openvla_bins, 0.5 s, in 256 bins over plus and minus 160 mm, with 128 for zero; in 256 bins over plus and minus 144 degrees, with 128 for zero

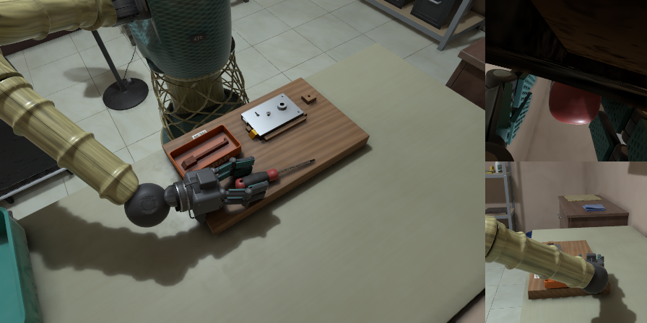R 22 38 672, 91 -21 36, -39 -74 55, 61. Base. Camera 640, -6 -57 -82

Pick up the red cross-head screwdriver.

129 128 129 128 128 128 47 128 128 128
